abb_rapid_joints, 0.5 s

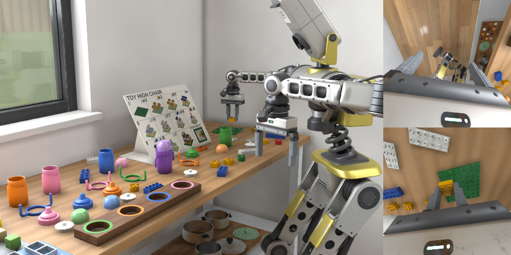R joints 106 115 -104 85 -97 90 -84, 185 -658 82, 0 0 -100, 81 -58 0, 31. L joints 124 77 -115 132 -79 92 -97, 310 290 172, 0 0 -100, 50 -87 0, 110. Torso joints 376. Base. Camera 744 1436 545, -16 -96 -23, -99 17 0
T_ROB_R: MoveAbsJ [105.8,115.5,-104.1,85.1,-96.6,89.9,-84.1], vmax, fine, tool0;
T_ROB_R: g_MoveTo 30.6;
T_ROB_L: MoveAbsJ [123.9,77.5,-114.7,132.1,-79.0,91.8,-96.7], vmax, fine, tool0;
T_ROB_L: g_MoveTo 110.0;
Set_torso [376.2];
Set_base [0.0,0.0,0.0];

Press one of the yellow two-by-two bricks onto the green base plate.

T_ROB_R: MoveAbsJ [106.7,114.1,-114.7,81.0,-95.4,79.8,-85.2], vmax, fine, tool0;
T_ROB_R: g_MoveTo 0.0;
T_ROB_L: MoveAbsJ [123.9,77.4,-114.7,132.1,-79.0,91.7,-96.6], vmax, fine, tool0;
Set_base [-0.3,0.0,0.0];
